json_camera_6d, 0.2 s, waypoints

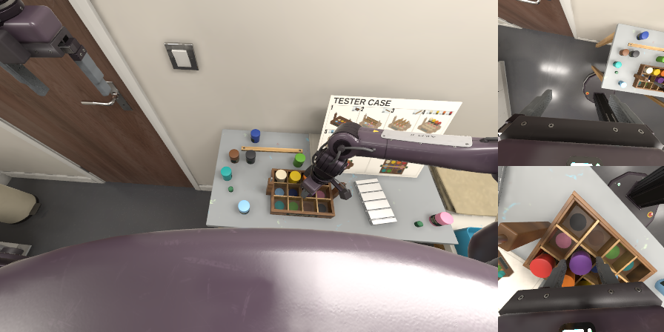R 222 85 712, 0 46 89, -75 58 -30, 56. L -333 -147 367, 0 47 88, 100 0 0, 110. Base. Head 0 62. Camera 729, 0 -47 -88
{"right": {"position": [0.222, 0.085, 0.712], "rotation": [0.656, 0.667, -0.353, -0.754, 0.583, -0.302], "gripper": 0.056}, "left": {"position": [-0.333, -0.147, 0.367], "rotation": [0.000, -0.884, 0.468, 1.000, 0.000, -0.001], "gripper": 0.110}, "base": [0.000, 0.000, 0.000], "head": [0.000, 1.083]}

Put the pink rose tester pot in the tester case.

{"right": {"position": [0.224, 0.073, 0.687], "rotation": [0.656, 0.668, -0.351, -0.755, 0.583, -0.301], "gripper": 0.056}, "left": {"position": [-0.333, -0.147, 0.367], "rotation": [0.000, -0.884, 0.468, 1.000, 0.000, 0.000], "gripper": 0.110}, "base": [0.000, 0.000, 0.000], "head": [0.002, 1.081]}
